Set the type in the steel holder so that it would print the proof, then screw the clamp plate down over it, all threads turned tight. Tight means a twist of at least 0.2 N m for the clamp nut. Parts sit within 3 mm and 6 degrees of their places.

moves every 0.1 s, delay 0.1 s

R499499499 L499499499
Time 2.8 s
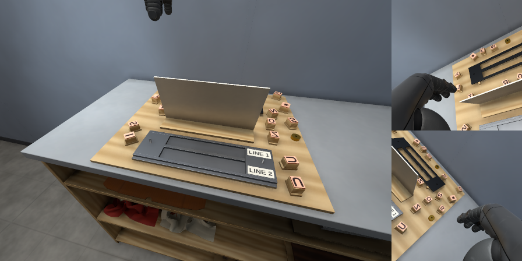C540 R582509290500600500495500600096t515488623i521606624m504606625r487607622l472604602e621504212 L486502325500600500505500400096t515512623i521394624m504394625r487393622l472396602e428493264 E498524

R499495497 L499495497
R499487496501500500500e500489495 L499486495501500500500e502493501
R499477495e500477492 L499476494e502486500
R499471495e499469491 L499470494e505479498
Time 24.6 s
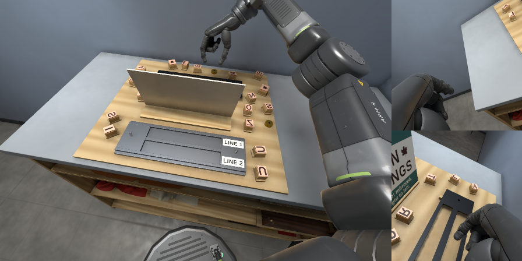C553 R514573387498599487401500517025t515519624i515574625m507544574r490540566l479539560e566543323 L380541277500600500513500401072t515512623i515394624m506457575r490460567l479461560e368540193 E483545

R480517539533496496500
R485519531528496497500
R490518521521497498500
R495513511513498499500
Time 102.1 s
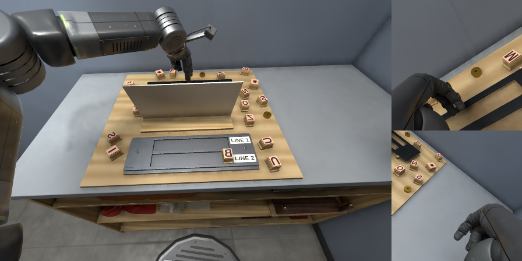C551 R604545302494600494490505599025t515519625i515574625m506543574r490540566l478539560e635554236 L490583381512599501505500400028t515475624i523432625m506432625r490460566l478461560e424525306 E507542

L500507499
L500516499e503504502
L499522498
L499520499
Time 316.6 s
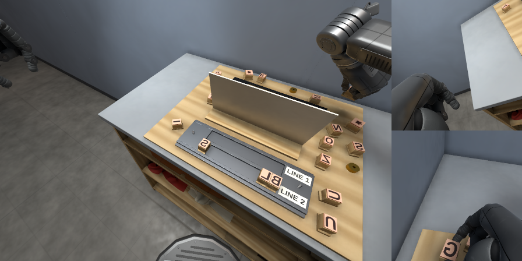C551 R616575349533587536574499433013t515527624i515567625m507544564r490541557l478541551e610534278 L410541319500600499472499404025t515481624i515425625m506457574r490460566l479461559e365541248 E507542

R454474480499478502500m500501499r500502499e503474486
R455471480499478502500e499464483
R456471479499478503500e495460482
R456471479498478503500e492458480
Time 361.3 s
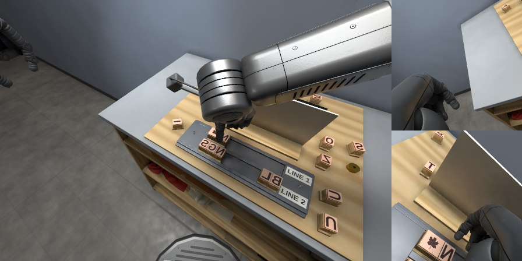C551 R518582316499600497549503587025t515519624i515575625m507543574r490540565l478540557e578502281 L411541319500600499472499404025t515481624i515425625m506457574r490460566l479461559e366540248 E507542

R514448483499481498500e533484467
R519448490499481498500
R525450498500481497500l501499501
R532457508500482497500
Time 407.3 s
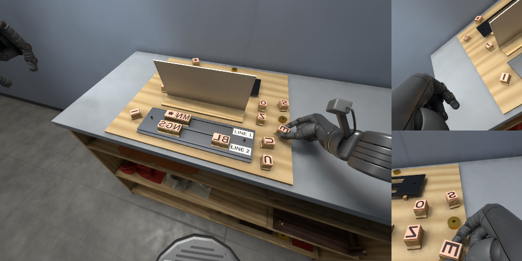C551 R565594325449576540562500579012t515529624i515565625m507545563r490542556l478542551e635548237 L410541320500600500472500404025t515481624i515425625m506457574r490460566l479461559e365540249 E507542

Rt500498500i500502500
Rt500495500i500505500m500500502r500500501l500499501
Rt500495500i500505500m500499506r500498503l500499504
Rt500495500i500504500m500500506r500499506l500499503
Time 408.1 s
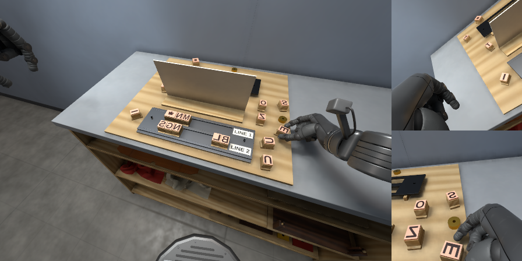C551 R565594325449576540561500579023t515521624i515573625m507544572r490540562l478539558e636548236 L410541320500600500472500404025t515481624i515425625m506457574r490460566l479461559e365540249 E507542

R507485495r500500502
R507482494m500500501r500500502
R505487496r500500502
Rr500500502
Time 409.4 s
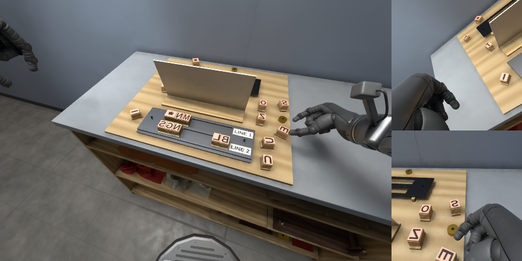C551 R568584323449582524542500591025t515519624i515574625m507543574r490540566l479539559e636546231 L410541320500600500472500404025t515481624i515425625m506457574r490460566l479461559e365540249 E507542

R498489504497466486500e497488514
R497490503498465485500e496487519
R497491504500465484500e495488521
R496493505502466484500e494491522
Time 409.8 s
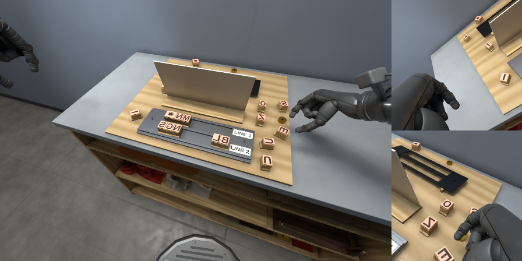C551 R567581324459591501501500600025t515519624i515574625m507543574r490540566l479539559e635543236 L410541320500600500472500404025t515481624i515425625m506457574r490460566l479461559e365541249 E507542

R496494506504466485500e494492522
R495499505506465486500e492494523
R496502504507466487500e493497519
R497504503509468488500e495499514
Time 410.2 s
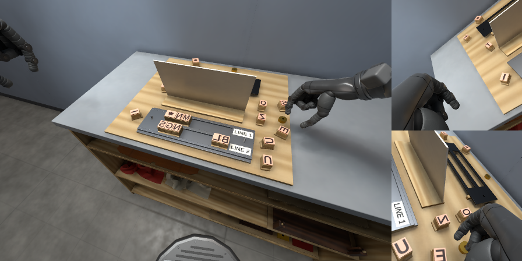C551 R567579326482598491454500589025t515519624i515574625m507543574r490540566l479539559e632539245 L410541320500600499472499404025t515481624i515425625m506457574r490460566l479461559e365540249 E507542

R498505501509472490500
R499505499507479493500
R500502498504487496500
R500501498502494498500
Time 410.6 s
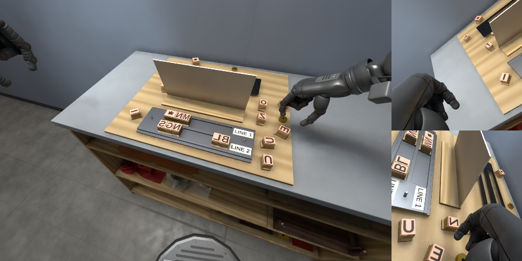C551 R566581327498600498424500565025t515519624i515574625m507543574r490540566l479539559e630539250 L410541319500600499472499404025t515481624i515425625m506457574r490460566l479461559e365540248 E507542

hold
hold
hold
R498507498
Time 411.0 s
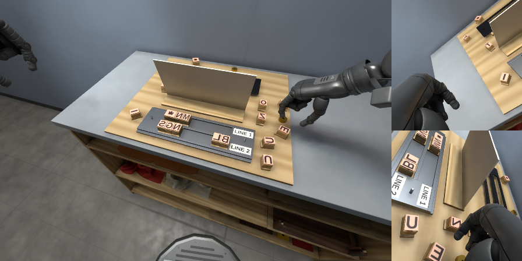C551 R566582327500600500420500560025t515519624i515574625m507543574r490540566l479539559e630539250 L410541319500600500472499404025t515481624i515425625m506457574r490460566l479461559e365540249 E507542

R496515497
R496520496
R497519497
R499515498
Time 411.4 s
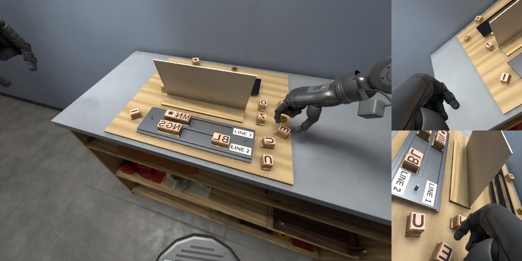C551 R565588326500600500420500560025t515519624i515574625m507543574r490540566l479539559e630541250 L410541319500600499472499404025t515481624i515425625m506457574r490460566l479461559e365540249 E507542

R500511499t500502500i500498500
R500506499
R500503499t500506500i500494500m500500498r500501498l500500498
Rt500503500i500497500m499500500r500501500l500501500
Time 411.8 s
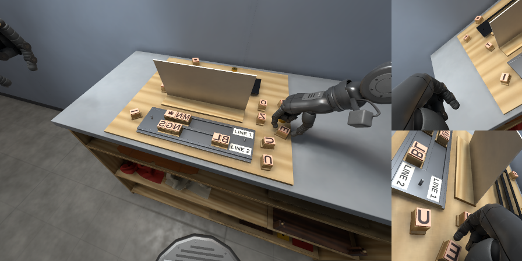C551 R564592325500600500420500560022t516521624i515573625m507543574r490540566l479539559e631543250 L410541319500600499472499404025t515481624i515425625m506457574r490460566l479461559e365540249 E507542

Rt500503500i500496500m500500501r500500501l500500501
Rt500502500i500496500
Rt500503500
hold
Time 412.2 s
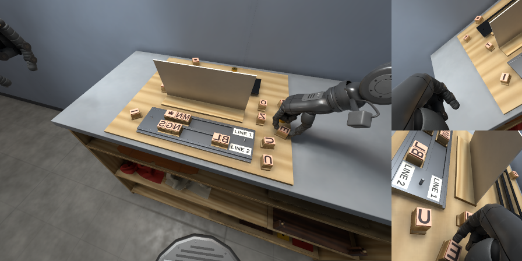C551 R564593325500600500420500560016t516524624i515568625m507543574r490540566l479539560e631543250 L410541319500600499472499404025t515481624i515425625m506457574r490460566l479461559e365540249 E507542

Rt499501500r500500499
Rt500505499i501493498m500500498r500500498l500500498
Rt500509498i501489497m500500497r500500497l501500497
Rt501510498m500500497r500500497
Rt501510498m500500497r500500497l501501497
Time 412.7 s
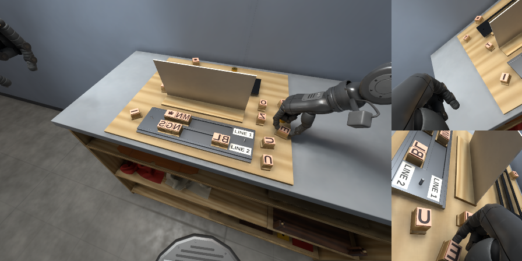C551 R564592325500600500420500560015t515525624i515566625m507543572r490540564l479539558e631543250 L410541319500600499472499404025t515481624i515425625m506457574r490460566l479461559e365540249 E507542

Rt501511498m500500497r500500497
Rm500500497r500500497l501500498
R501498499m500500497r500500497l500500498
R500495499
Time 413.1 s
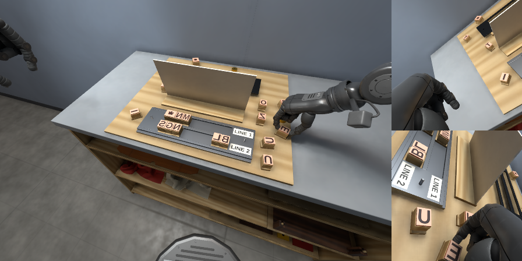C551 R564592325500600500420500560014t515526624i515566625m507543569r490540561l479540555e631543250 L410541319500600499472499404025t515481624i515425625m506457574r490460566l479461559e365540249 E507542

R500487500i502490498m500500497r500501497l500500498
R499479499
R494474498500505501500m500500497l500501498e497487502
R487473497499511501500
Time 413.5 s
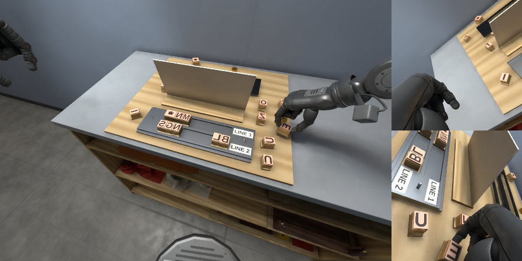C551 R564587325500600500421500561014t515526624i516566625m507543565r490541557l479540552e630540250 L410541319500600499472499404025t515481624i515425625m506457574r490460566l479461559e365540248 E507542

R474477494498518500500m500501498r499501499
R464483491496523500500
R458488491496526500500m500501499r500501499l500501499
R458489491496527500500
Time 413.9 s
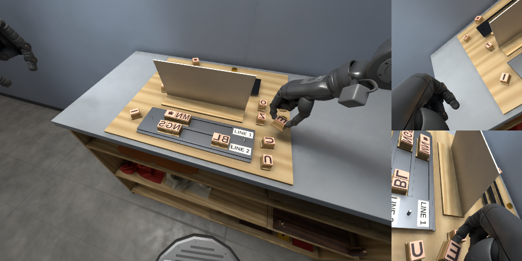C551 R554579323499600497436502577014t515526624i516566625m507544563r490542557l478541551e628534253 L410541319500600499472499404025t515481624i515425625m506457574r490460566l479461559e365540249 E507542

R458489491497526500500e472468528
R458489491497526500500
R457492494496526500500
R456496498496526500500
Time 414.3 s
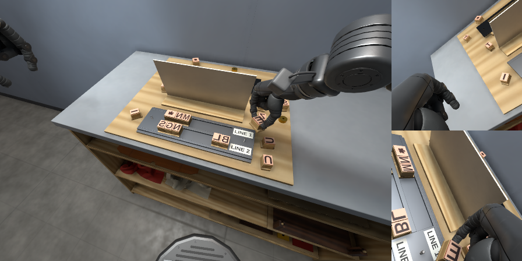C551 R537575319498600493469507595015t515526624i516566625m507545562r490542556l478542551e617522265 L410541319500600499472499404025t515481624i515425625m506457574r490460566l479461559e365540249 E507542

R456500501496526499500
R457505502496525498500e441477532
R458509501496524498500
R462511500496523499500
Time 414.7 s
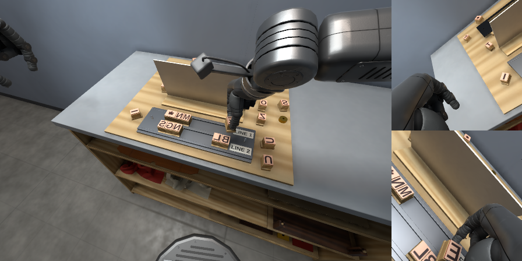C551 R519575319497599488504513599015t515526624i516566625m507545562r490542556l478542551e595512279 L410541319500600499472499404025t515481624i515425625m506457574r490460566l479461559e365540248 E507542

R473513499497517499500
R486514499499510499500
R496510499500505500500
R500504499
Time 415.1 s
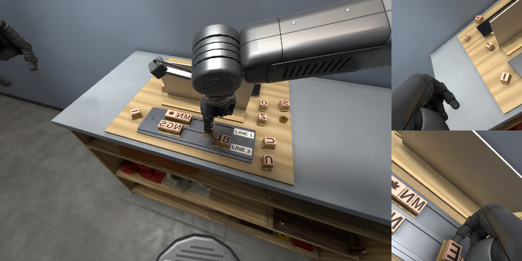C551 R507581319496599485529516594015t515526624i516566625m507545562r490542556l478542551e578510286 L411541319500600499472499404025t515481624i515425625m506457574r490460566l479461559e366540249 E507542

hold
hold
hold
R501504500
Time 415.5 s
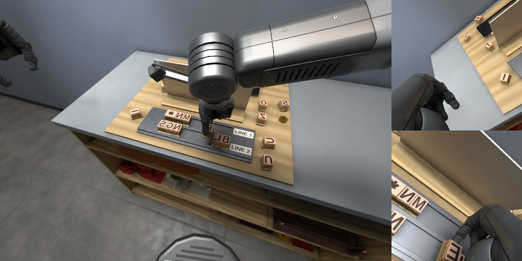C551 R506582319495599485530516594015t515526624i516566625m507545562r490542556l478542551e577511287 L411541319500600500472500404025t515481624i515425625m506457574r490460566l479461559e366540249 E507542

R502510501500501500500t502510497i501490497r499501500
R502514500
R502513499
R503510498
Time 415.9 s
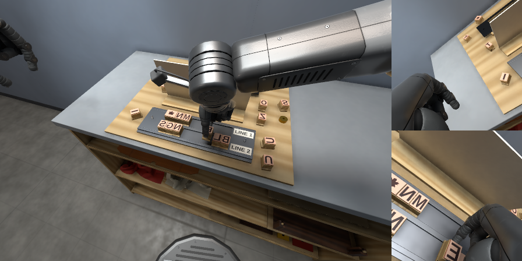C551 R507586320495599485531516594015t516526624i516566625m507545562r490543556l478542551e577513288 L410541319500600499472499404025t515481624i515425625m506457574r490460566l479461559e366540249 E507542

R503506498
R503503499
R503501500
R503500501
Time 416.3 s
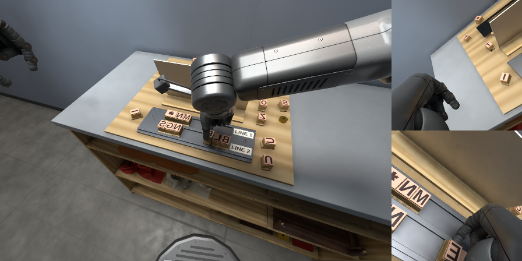C551 R508589320495599485531516594015t516526624i515566625m507545562r490543556l478542551e578515289 L410541319500600499472499404025t515481624i515425625m506457574r490460566l479461559e366540249 E507542

R502499501
R502499502
Re498497499
R501500500502500499500
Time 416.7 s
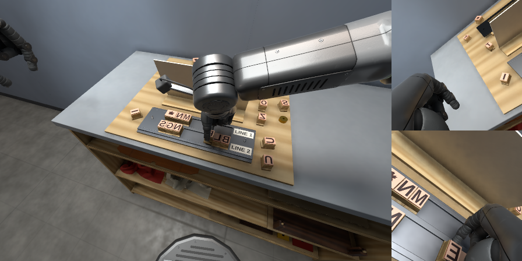C551 R508589320495599485531516594015t516525624i516565625m507545562r490543556l478542551e578515289 L410541319500600499472500404025t515481624i515425625m506457574r490460566l479461559e366540249 E507542

R500501498505500498500
R500501497507500498500t501511498i501492498
R500501497507500498500t501508499i501494499
R500500496506500498500t500503500i500498500
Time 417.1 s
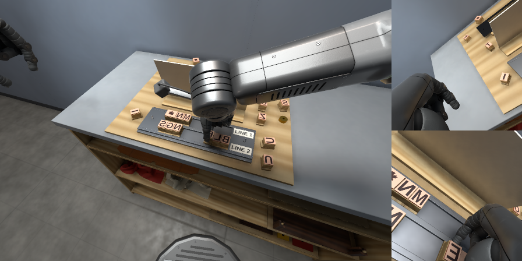C551 R508590320497599490531511594015t516524624i516565625m507545562r490543556l478542551e576513289 L410541319500600499472499404025t515481624i515425625m506457574r490460566l479461559e366540249 E507542

R499500495505500498500t500499500i500501500
hold
Rt500498500i500501500
Rt500498500i500502500
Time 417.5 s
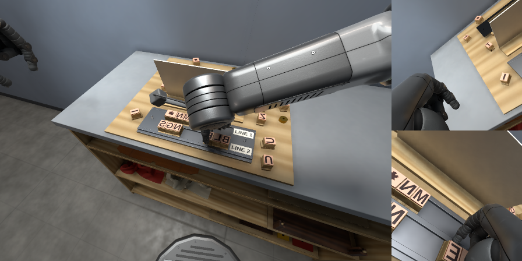C551 R507590319499600496531504595018t516523624i516567625m507545562r490543556l478542551e574512288 L411541319500600499472499404025t515481624i515425625m506457574r490460566l479461559e366540249 E507542

Rt500498500i500502500
Ri500504500m500499502r500499502l500499501
Ri500504500m500499506l500499503
R501497499r500498506l501498506
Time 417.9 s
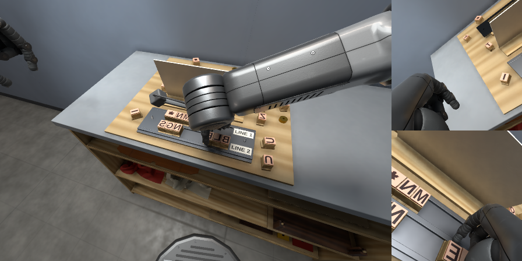C551 R507590319499600496531504595021t516521624i515569625m507544563r490542556l478541551e574512288 L411541319500600499472499404025t515481624i515425625m506457574r490460566l479461559e366540249 E507542

R501490498i500502500m499500506r500499504
R504482499501502500500t499501500i499500500m499500507r500499507l501499506
R517477500501509500500t500505500i500495500m500500504r500500504l501500503
R534477501500517499500t500501500i500499500m500500503r500500503l500500502e516486486
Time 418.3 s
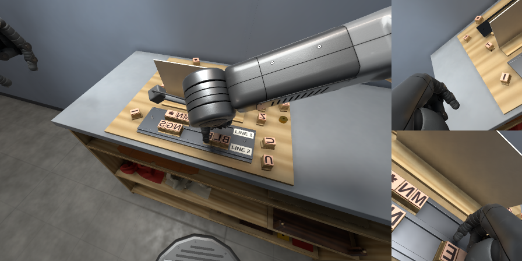C551 R508587319499600497532503595022t516521624i515572625m506543571r490541563l479539557e575510287 L411541319500600499472499404025t515481624i515425625m506457574r490460566l479461559e366540248 E507542

R547481503500522499500e522488484
R553485505501524499500e525493485
R554488508501525499500e525496486
R554489511500525499500
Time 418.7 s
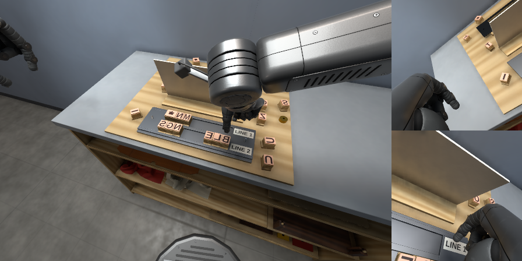C551 R525579321499600498557502582020t515522624i515571625m506543574r490541566l478539559e584506281 L411541319500600499472500404025t515481624i515425625m506457574r490460566l479461559e366540249 E507542

R553490515500525499500
R552491519500525499500
R549493525500525499500
R546496531501525499500e502506503
